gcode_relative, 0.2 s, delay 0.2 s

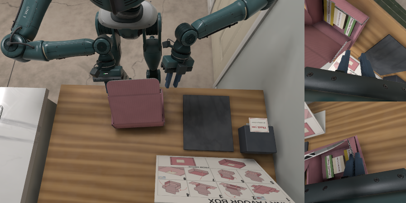R 445 -13 148, 67 6 -74, 3 -100 -6, 2. L 397 230 176, 50 -17 -85, -27 90 -34, 26. Base. Camera 724 186 920, -32 -4 -95, -5 100 -3

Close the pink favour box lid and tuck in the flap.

T1 G91 G1 X0.0 Y0.0 Z0.0 A0.0 B0.0 C0.0 S4.6
T2 G91 G1 X1.8 Y4.7 Z7.8 A-14.6 B8.3 C0.4 S31.2
